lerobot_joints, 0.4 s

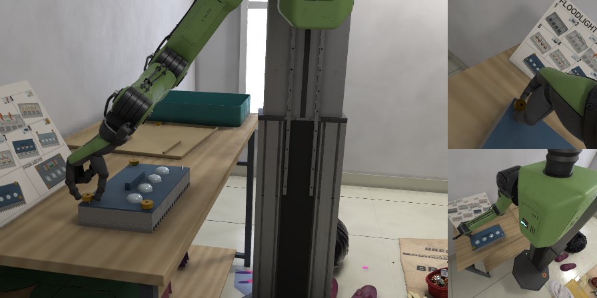R joints -4 37 88 -84 91, 383 -499 69, 1 0 -100, 4 -100 0, 17, tips 16 25 124, 15 69 125, 7 45 70, -10 41 62. Torso joints 843. Base. Camera 1313 -136 461, -96 -7 -28, -8 100 2
{"j1.pos": -3.7, "j2.pos": 36.9, "j3.pos": 88.5, "j4.pos": -83.8, "j5.pos": 90.8, "grip.pos": 17, "thumb_x.pos": 16.5, "thumb_y.pos": 25.1, "thumb_z.pos": 124.1, "index_x.pos": 14.9, "index_y.pos": 68.6, "index_z.pos": 125.2, "middle_x.pos": 6.9, "middle_y.pos": 45.1, "middle_z.pos": 69.9, "ring_x.pos": -10.1, "ring_y.pos": 41.3, "ring_z.pos": 62.2, "t1.pos": 842.7, "forward.pos": 0.0, "left.pos": 0.0, "turn_left.pos": 0.0}

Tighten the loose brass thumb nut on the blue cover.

{"j1.pos": -3.6, "j2.pos": 36.8, "j3.pos": 88.4, "j4.pos": -83.9, "j5.pos": 90.7, "grip.pos": 8, "thumb_x.pos": -1.9, "thumb_y.pos": 32.0, "thumb_z.pos": 123.8, "index_x.pos": 32.4, "index_y.pos": 62.1, "index_z.pos": 124.9, "middle_x.pos": 6.9, "middle_y.pos": 45.0, "middle_z.pos": 69.1, "ring_x.pos": -10.0, "ring_y.pos": 41.2, "ring_z.pos": 62.3, "t1.pos": 842.7, "forward.pos": 0.0, "left.pos": 0.0, "turn_left.pos": 0.0}
